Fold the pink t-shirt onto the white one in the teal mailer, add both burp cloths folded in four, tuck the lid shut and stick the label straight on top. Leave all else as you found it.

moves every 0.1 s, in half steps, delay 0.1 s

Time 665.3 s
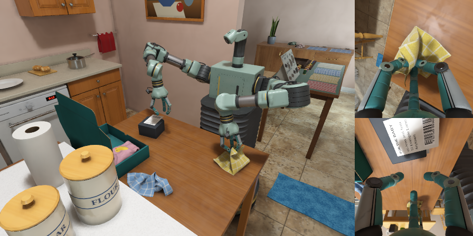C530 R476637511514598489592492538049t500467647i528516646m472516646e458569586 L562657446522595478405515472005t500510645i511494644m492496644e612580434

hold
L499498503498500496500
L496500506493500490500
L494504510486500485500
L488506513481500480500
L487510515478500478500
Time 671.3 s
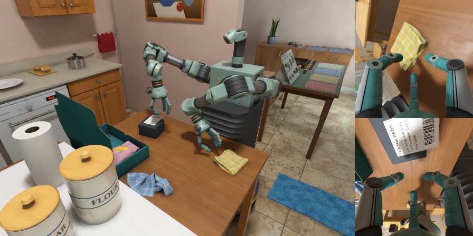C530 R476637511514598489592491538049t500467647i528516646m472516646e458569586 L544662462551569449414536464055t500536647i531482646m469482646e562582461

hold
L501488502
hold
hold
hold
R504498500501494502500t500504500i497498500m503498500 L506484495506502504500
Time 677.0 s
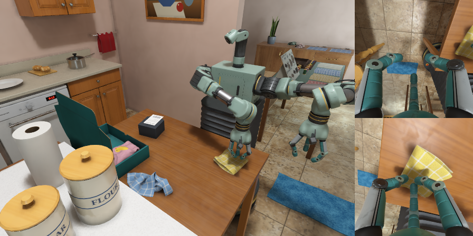C530 R568660441500600500431500572013t500476646i509505647m492505646e527586498 L621631408500600500400500504055t500536647i531482646m469482646e678584447

Rt500479500
Rt500484499
hold
hold
Rt500499500
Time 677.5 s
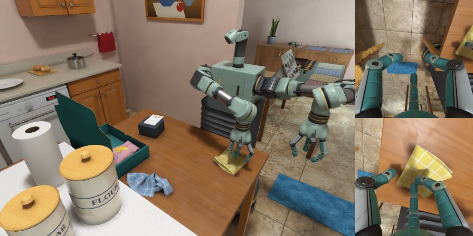C530 R568660441500600500431500572031t500450646i509505647m492505646e527586498 L621631408500600500400500504055t500536647i531482646m469482646e678584447

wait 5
R498496505
hold
hold
hold
R499504503
R500510500
R500520500
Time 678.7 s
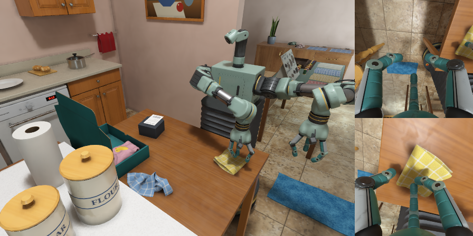C530 R568660441500600500431500572031t500450646i509505647m492505646e527586498 L621631408500600500400500504055t500536647i531482646m469482646e678584447

R502528499e507534492
R500532500e503540492
R501534502e502546490
R499534503e502546490
R499534503
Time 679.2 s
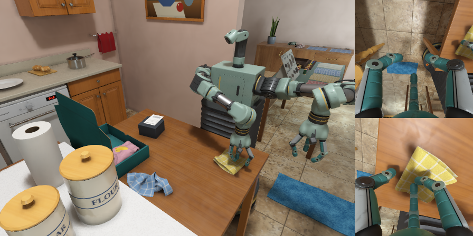C530 R568666441500600500431500572031t500450646i509505647m492505646e527592497 L621631408500600500400500504055t500536647i531482646m469482646e678584447

R499530503
R499522503
hold
hold
hold
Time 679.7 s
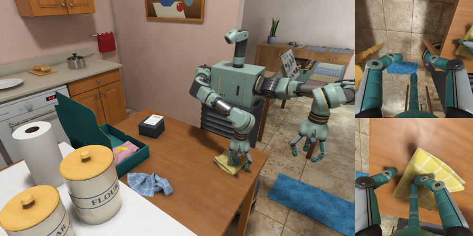C530 R568672440500600500431500572031t500450646i509505647m492505646e526597496 L621631408500600500400500504055t500536647i531482646m469482646e678584447

hold
Rt500521500
Rt500512504
Rt500515503
Rt500516500
Rt500520497
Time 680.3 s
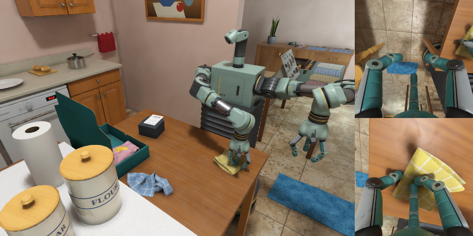C530 R568672440500600500431500572021t500464650i509505647m492505646e526597496 L621631408500600500400500504055t500536647i531482646m469482646e678584447

Rt500521496
Rt500520495
Rt500517495
hold
hold
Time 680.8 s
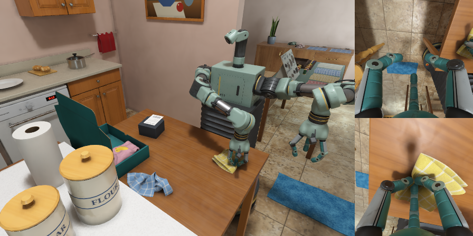C530 R568672440500600500431500572004t500491646i509506647m492506646e526597496 L621631408500600500400500504055t500536647i531482646m469482646e678584447

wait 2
R500496504
R500490504
R498484505
R498478505
R496474506
